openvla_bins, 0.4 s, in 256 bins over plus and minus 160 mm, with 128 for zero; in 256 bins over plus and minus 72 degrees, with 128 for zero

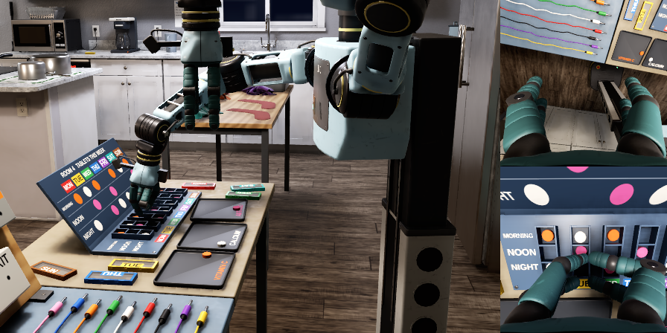R -281 115 1536, -19 94 29, 14 -27 95, 0, tips 1 0 133, 19 13 106, -19 13 105, -19 -13 105. L -76 -87 973, 1 96 26, -4 -26 96, 112, tips 19 66 131, 19 -66 131, -19 -66 131, -19 66 131. Base. Camera 572, -1 -96 -26

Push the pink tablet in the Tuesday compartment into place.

127 128 128 128 128 128 0 128 128 128 128 128 128 128 128 128 128 128 128 128 128 128 128 128 128 255 128 128 128 128 128 128 128 128 128 128 128 128 128 128 128
